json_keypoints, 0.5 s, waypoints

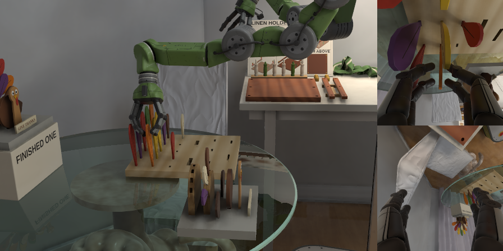R 540 -440 330, 40 39 -83, -69 72 0, 126, tips 18 -74 147, 18 74 147, -18 74 147, -18 -74 147. L 606 306 137, -15 45 -88, -98 -20 7, 20, tips 19 18 146, 18 -18 147, -18 -18 146, -18 18 147. Base. Camera -36 1633 651, 34 -88 -32, -94 -35 -3
{"right": {"points": [491.4, -486.8, 429.4, 590.5, -492.5, 330.0, 489.2, -387.2, 330.4], "thumb": [18.4, -73.9, 146.7], "index": [18.4, 73.7, 146.7], "middle": [-18.4, 73.7, 146.7], "ring": [-18.4, -73.7, 146.7]}, "left": {"points": [624.0, 251.9, 242.8, 586.3, 302.1, 138.6, 625.0, 309.9, 135.9], "thumb": [18.5, 17.6, 146.4], "index": [18.4, -18.0, 147.0], "middle": [-18.4, -17.8, 146.3], "ring": [-18.4, 17.6, 146.5]}, "base": [0.0, 0.0, 0.000]}

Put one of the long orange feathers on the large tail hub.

{"right": {"points": [491.3, -486.6, 429.6, 590.4, -492.4, 330.2, 489.2, -387.1, 330.5], "index": [18.4, 73.6, 146.7], "middle": [-18.4, 73.6, 146.7], "ring": [-18.4, -73.6, 146.7]}, "left": {"points": [623.3, 251.7, 242.3, 593.2, 303.4, 137.5, 616.5, 308.1, 135.9], "thumb": [18.5, 9.5, 146.4], "index": [18.4, -9.1, 146.4], "middle": [-18.4, -11.5, 146.3], "ring": [-18.4, 9.5, 146.6]}, "base": [0.0, -0.2, 0.000]}
